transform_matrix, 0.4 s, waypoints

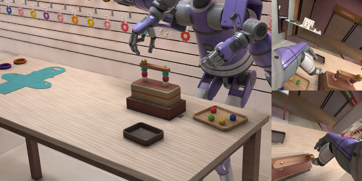R 541 7 240, 0 0 -100, 79 -62 0, 34, tips 15 22 124, 23 71 125, 6 71 125, -10 40 66. L 513 259 226, 30 -76 -57, -93 -37 0, 22, tips 15 -21 125, 15 -73 125, 6 -44 74, -10 -40 66. Base. Camera 1856 1077 736, -71 -60 -36, -63 77 -5
right matrix: 0.618 0.786 0.000 0.541 0.786 -0.618 -0.004 0.007 -0.004 0.002 -1.000 0.240; gripper: 0.034; thumb: 0.015 0.022 0.124; index: 0.023 0.071 0.125; middle: 0.006 0.071 0.125; ring: -0.010 0.040 0.066
left matrix: 0.213 -0.929 0.303 0.513 -0.532 -0.371 -0.761 0.259 0.819 0.001 -0.573 0.226; gripper: 0.022; thumb: 0.015 -0.021 0.125; index: 0.015 -0.073 0.125; middle: 0.006 -0.044 0.074; ring: -0.010 -0.040 0.066
base: 0.000 0.000 0.000

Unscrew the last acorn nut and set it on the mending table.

right matrix: 0.611 0.791 -0.002 0.538 0.791 -0.611 0.004 0.008 0.002 -0.004 -1.000 0.206; gripper: 0.030; thumb: 0.015 0.025 0.124; index: 0.023 0.069 0.125; middle: 0.006 0.069 0.125; ring: -0.010 0.041 0.065
left matrix: 0.214 -0.929 0.303 0.513 -0.532 -0.371 -0.761 0.259 0.820 0.001 -0.573 0.226; middle: 0.006 -0.043 0.073
